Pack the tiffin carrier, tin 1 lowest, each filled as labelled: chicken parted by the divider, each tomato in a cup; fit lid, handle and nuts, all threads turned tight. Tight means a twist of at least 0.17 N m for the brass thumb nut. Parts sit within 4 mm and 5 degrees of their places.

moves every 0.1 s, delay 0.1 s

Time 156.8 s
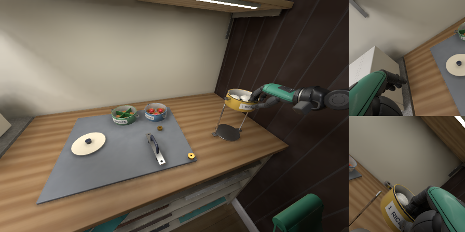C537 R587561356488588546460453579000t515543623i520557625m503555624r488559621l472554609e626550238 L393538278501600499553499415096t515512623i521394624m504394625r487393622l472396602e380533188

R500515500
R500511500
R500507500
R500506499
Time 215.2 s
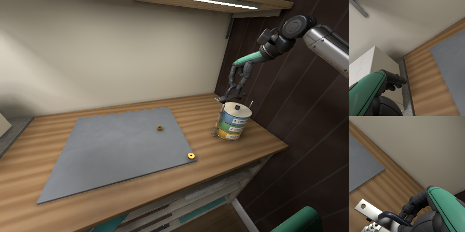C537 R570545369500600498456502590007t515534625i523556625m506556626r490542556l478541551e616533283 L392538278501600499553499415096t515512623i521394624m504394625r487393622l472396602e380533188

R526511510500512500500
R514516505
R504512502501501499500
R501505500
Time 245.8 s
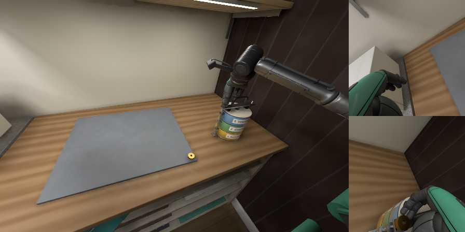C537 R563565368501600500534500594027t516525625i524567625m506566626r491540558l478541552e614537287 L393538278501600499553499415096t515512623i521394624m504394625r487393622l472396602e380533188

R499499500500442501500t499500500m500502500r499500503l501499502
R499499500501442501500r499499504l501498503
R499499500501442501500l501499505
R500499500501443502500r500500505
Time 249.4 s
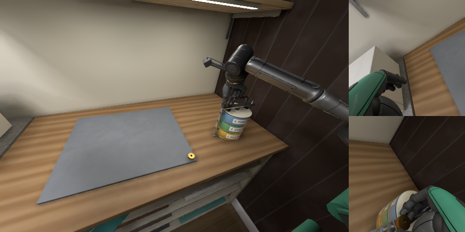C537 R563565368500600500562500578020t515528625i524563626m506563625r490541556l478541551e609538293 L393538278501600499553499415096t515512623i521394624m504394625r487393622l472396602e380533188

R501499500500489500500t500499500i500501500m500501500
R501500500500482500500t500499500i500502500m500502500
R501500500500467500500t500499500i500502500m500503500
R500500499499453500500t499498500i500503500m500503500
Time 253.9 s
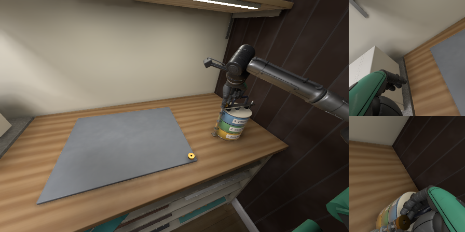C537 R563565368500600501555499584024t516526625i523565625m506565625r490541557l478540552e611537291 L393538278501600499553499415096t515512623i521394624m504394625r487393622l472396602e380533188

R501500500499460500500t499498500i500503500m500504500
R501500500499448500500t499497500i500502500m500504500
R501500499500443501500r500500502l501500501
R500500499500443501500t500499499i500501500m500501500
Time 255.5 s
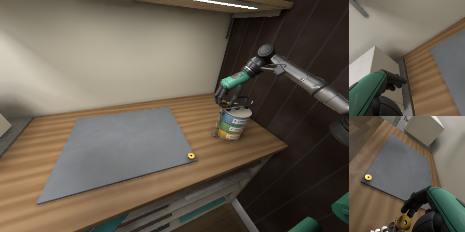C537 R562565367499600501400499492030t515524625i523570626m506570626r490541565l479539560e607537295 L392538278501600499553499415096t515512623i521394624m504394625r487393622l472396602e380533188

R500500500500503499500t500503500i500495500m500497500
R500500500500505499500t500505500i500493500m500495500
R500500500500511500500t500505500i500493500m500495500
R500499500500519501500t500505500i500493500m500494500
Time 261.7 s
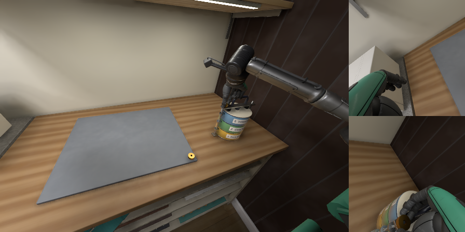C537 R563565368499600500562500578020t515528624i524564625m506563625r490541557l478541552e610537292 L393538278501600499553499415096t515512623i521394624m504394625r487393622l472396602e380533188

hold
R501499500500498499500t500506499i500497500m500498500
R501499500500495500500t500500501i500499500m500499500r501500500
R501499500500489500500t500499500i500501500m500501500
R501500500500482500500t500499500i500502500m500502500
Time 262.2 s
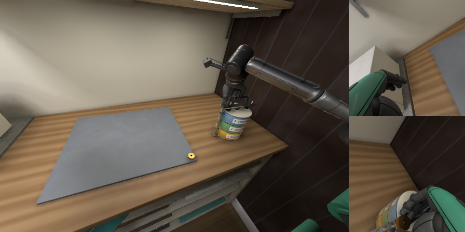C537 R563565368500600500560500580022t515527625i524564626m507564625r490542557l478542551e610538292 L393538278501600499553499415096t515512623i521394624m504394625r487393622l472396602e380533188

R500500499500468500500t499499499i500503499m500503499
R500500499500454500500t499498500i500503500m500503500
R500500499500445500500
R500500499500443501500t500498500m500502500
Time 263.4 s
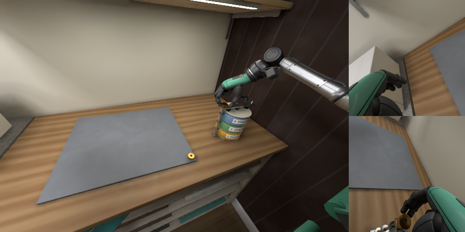C537 R563565368500600501404500526030t515524624i524569625m507569625r490541563l478540557e613537288 L392538278501600499553499415096t515512623i521394624m504394625r487393622l472396602e380533188

R500500499500480500500l501500501
R500500500500492500500
Rr500499501
Rl500499501
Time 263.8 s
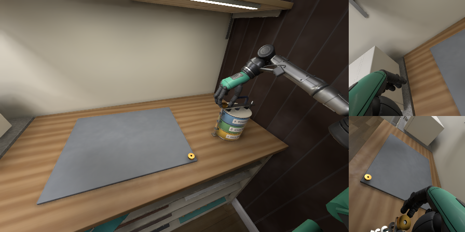C537 R562566367499600501400499493030t515524625i524569625m507569625r490541565l478540558e607538295 L392538278501600499553499415096t515512623i521394624m504394625r487393622l472396602e380533188

Rr500499501
R500500500500501500500t500506500i499495500m500495500
R500499500500503500500
R500499499500508500500t500506500i500495500
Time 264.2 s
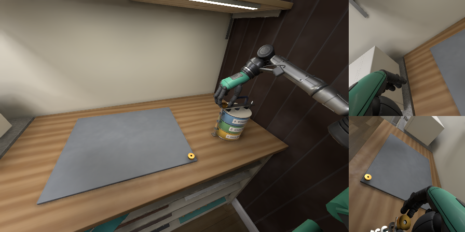C537 R562566368499600501400499493025t515527625i524566625m507567625r490540566l478539559e607538295 L392538278501600499553499415096t515512623i521394624m504394625r487393622l472396602e380533188

R500499499500514500500t500500499i500495500m500495500
R500500500500526500500t500503499i500499500m499500500
R501500500500541499500t502508498i499498499m500498499r500500499
R501500500500552500500t502513497i499497498m500497498r500500497l501501498
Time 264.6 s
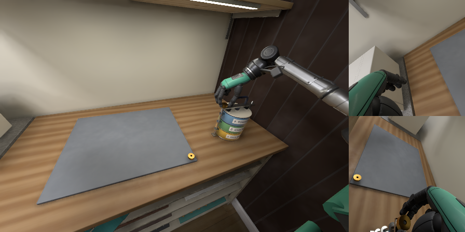C537 R562566368500600500404500528022t514527625i524564626m506565625r490540566l478539559e613537288 L392538278501600499553499415096t515512623i521394624m504394625r487393622l472396602e380533188

R501499500501555500500t502515496i499494498m500495498
R500499500501555501500t502513497r500500497l501501497
R500499500500556500500r500500497
R500499501500556501500i499493498r500500497l500500498
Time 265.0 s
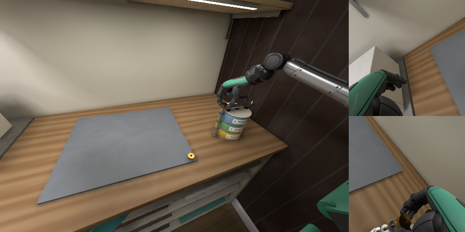C537 R563566368501600501441500581020t515530624i524565625m506565625r490540563l479540557e618536279 L392538278501600499553499415096t515512623i521394624m504394625r487393622l472396602e380533188

R500499501500556500500m500494498r500500497l500500498
R500499501501557500500
R501500501500557500500m500495498r500501497l500501498e483503530
R501499501500552500500
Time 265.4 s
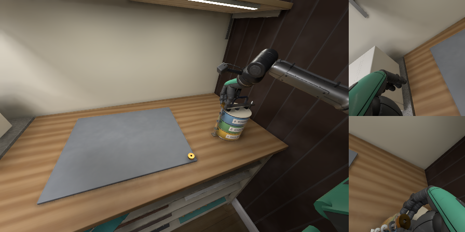C537 R563566368500600500524500597020t515529625i524564625m507564625r490540559l479540554e616537284 L392538278501600499553499415096t515512623i521394624m504394625r487393622l472396602e380533188

R501499501500542500500
R501499501500528499500r500501498l500501498
R502499500500514499500
hold
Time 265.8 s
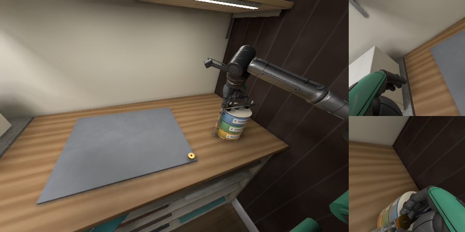C537 R563565367500600501561499579020t515529625i524564625m507564625r490541557l478542552e610537292 L393538278501600499553499415096t515512623i521394624m504394625r487393622l472396602e380533188

R502499500499501500500r499501499l500500499
hold
hold
R501499501500498500500t501510498i499496499m500497499r500501500
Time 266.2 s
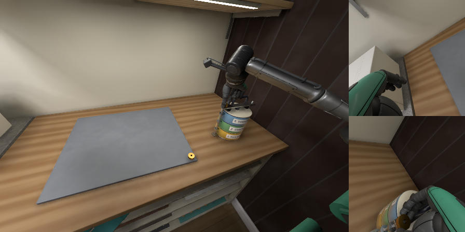C537 R563565367500600501562500579020t515529625i524564625m507564625r490542556l478542551e610537292 L393538278501600499553499415096t515512623i521394624m504394625r487393622l472396602e380533188

R501499501500495500500t500503500i500499500m500499500r501500500
R502499500499490500500t500499500i500501500m500501500
R501500500499483500500i500501500m500502500r500499500
R501500500499468500500t500499500i500502500m500502500
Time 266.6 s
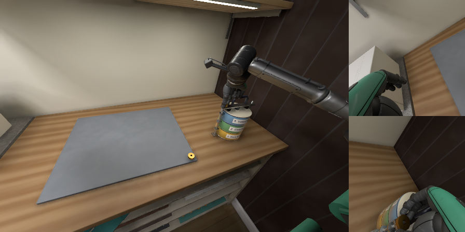C537 R563565368500600501554499584023t516527625i524565625m507564625r491542556l478542551e611537291 L393538278501600499553499415096t515512623i521394624m504394625r487393622l472396602e380533188

R501500500499454500500t499498500i500503500m500503500
R501500499500445500500t499497500i500504500m500504500
R500500499500443500500t499497499i500502500m500503500r500500501l500500501
R500500500500443500500i500501500r500499504l500500503
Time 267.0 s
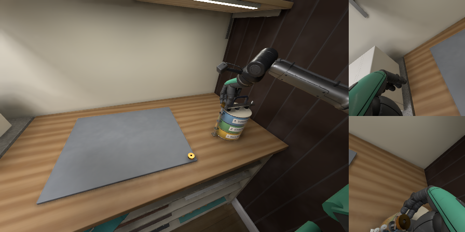C537 R563565368501600500495500600029t515524625i524568625m507568625r490542556l478542551e617536282 L392538278501600499553499415096t515512623i521394624m504394625r487393622l472396602e380533188

R500499501500443501500t500500499l500499503
R500500501500443501500r500499507l501498505
R500499501500443501500l501499503
R500499500500443501500r500500504e483503529
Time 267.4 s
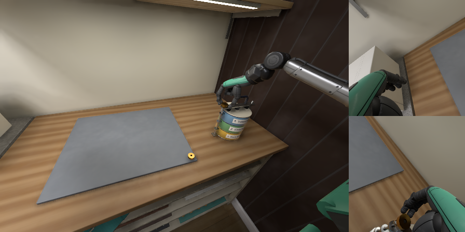C537 R563565368501600501420501561030t515524624i524569625m507569625r490540563l478540556e617537282 L392538278501600499553499415096t515512623i521394624m504394625r487393622l472396602e380533188

R499499500500445501500r500500502l501499503
R499499500500453501500r500500502
R499500499500464500500
R500500499500479500500l500500501
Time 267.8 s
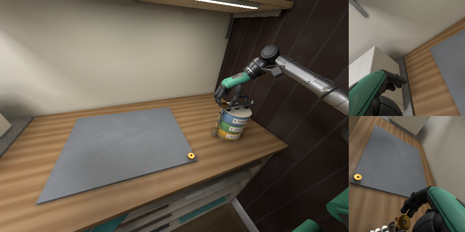C537 R562565367499600501400499505030t515524624i524569625m507569625r490540565l479539559e610537291 L393538278501600499553499415096t515512623i521394624m504394625r487393622l472396602e380533188

hold
hold
hold
hold
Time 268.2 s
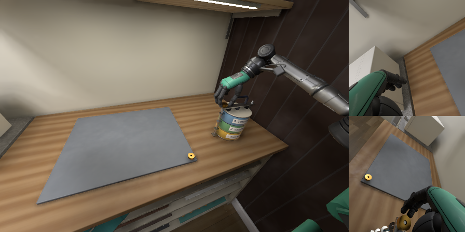C537 R562565367499600501400499493030t515524624i524569625m507569625r490540566l479539559e607538295 L393538278501600499553499415096t515512623i521394624m504394625r487393622l472396602e380533188

R500500500500502500500t500504500i500495500m500495500
R500500500500505500500
R501500500500511500500t500504500i500495500
R500500500500519500500t500499500i500495500m500495500
R500500500500533500500i500495500m499500500
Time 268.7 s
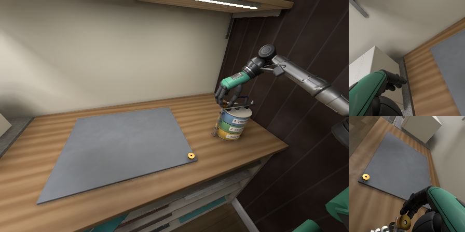C537 R562565367499600501400499500023t515526624i524564625m507565625r490540566l479539559e608538294 L393538278501600499553499415096t515512623i521394624m504394625r487393622l472396602e380533188

R501500500500547500500t501502500i499499500m499499500
R502500500500554500500t501508499i499498499m499498499r500500499l500500499
R502500500500556500500t501512498i499496498m500495498r500500497l500500497
R501500501501556500500m500494498l501500497
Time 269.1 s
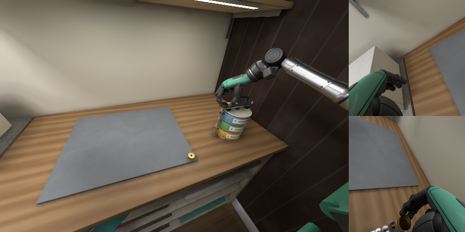C537 R563565368500600500415500553022t515527624i524563626m506565626r490540566l479539559e616537283 L393538278501600499553499415096t515512623i521394624m504394625r487393622l472396602e380533188

R501500501501556500500i499494498r500500497
R501499501501556500500r500500497l501501498
R501500501500557500500l500500498
R502500501500557500500r500500497l500500498
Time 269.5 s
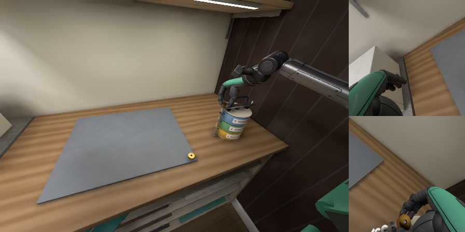C537 R563565368501600500485500599020t516529624i524563625m506565626r490540562l479540555e618536280 L393538278501600499553499415096t515512623i521394624m504394625r487393622l472396602e380533188

R502499501501555500500t500509497r500500497l500500498e481501531
R502499500501547500500
R502499500500536500500r500501497l500501498
R502500499500520500500
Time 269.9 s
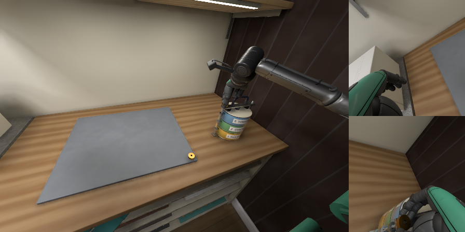C537 R563565368500600501547499588020t516528624i524562625m506564625r490540559l479540553e613537289 L393538278501600499553499415096t515512623i521394624m504394625r487393622l472396602e380533188

R502499499500508499500
hold
Rt499510497i499496499m500496498r499501499l500501499
hold
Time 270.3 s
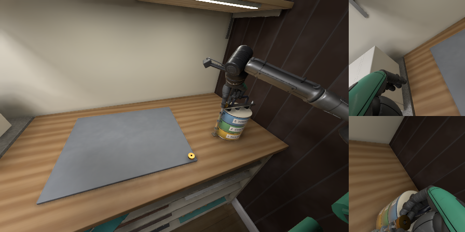C537 R563565368501600501562499578020t516528624i524562625m506563625r490541557l478541551e609537292 L393538278501600499553499415096t515512623i521394624m504394625r487393622l472396602e380533188

R502499499500499501500t499505499i499498499m500498499r500501500
R502499499500497501500t500500501i500499500m500500501r501499501l500499501
R502499499499492500500t500499500i500501500m500501500
R501499499499487500500t500499500i500502500m500502500
R500500500500475500500t499498500i500503500m500503500
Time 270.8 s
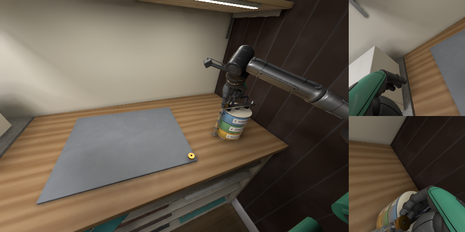C537 R563565368500600501559499581023t517526625i524563625m506564626r491541557l478540552e610537292 L393538278501600499553499415096t515512623i521394624m504394625r487393622l472396602e380533188

R500500500500459501500t499498500i500503500m500503500
R501500499500447500500t498497500
R500500499500443500500t498498499
R499500499500442501500t499500500i500502500m500502500r500500502l501500502
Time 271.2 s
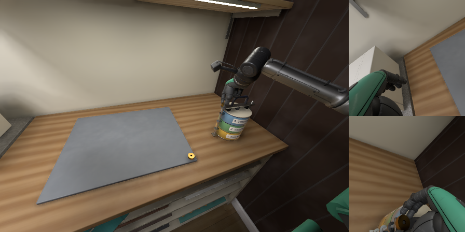C537 R563565368501600500515500599028t517524625i524566625m506567625r491541557l478540552e616536283 L393538278501600499553499415096t515512623i521394624m504394625r487393622l472396602e380533188

R499499500500442501500t500501500i500502500
R499498500501442502500t500502500
R499498501501443502500r499499503l500500502
R499499500501443502500r499498503
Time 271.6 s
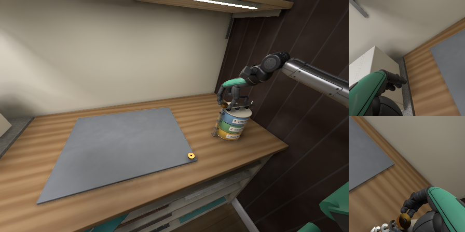C537 R563565368502600500441501581030t516524624i524569625m506569625r491541559l479540554e619536279 L392538278501600499553499415096t515512623i521394624m504394625r487393622l472396602e380533188

R499499500500443501500t499500500r500498503e479503533
R499499500500448501500r500500502l500500502
R499498501501458500500r500500502
R500500500501472500500
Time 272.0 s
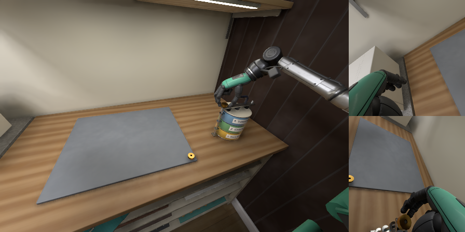C537 R562565367500600500402500518030t515524624i524569625m506569625r491539563l479540556e611537290 L392538278501600499553499415096t515512623i521394624m504394625r487393622l472396602e380533188

R501499499500487500500r500500502l500500502
R501499499r500501501
R500499500500500500500r500501501
R500500500r500501501l500499502
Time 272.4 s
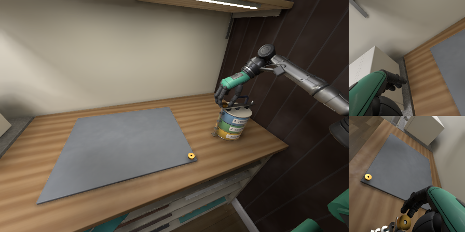C537 R562565367499600501400499493030t515524624i524569625m506569625r490539565l478540558e607538295 L393538278501600499553499415096t515512623i521394624m504394625r487393622l472396602e380533188

hold
Rt500502500i500497500m500497500
R500500500500502500500t500504500i500495500m500495500
R500500500500505500500t500504500i500495500m500495500
R500500500500511500500t500504500i500495500m500494500
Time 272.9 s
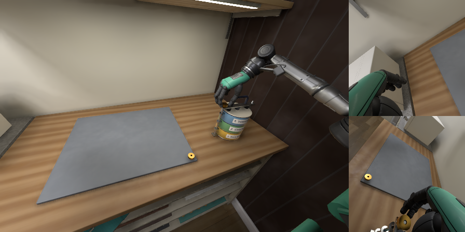C537 R562566367499600501400499495024t515527624i524566625m506566626r490540566l478539560e607538295 L393538278501600499553499415096t515512623i521394624m504394625r487393622l472396602e380533188

R500500500500519500500t500499500i499494500m500500499
R501500500500533500500t500502500i499498500m500498499l501500499
R501500500500546500500t501508498i499498499m500496498r500500498l501500498
R502500500500554500500t501512497i499496498m500494498r500500497l501500497
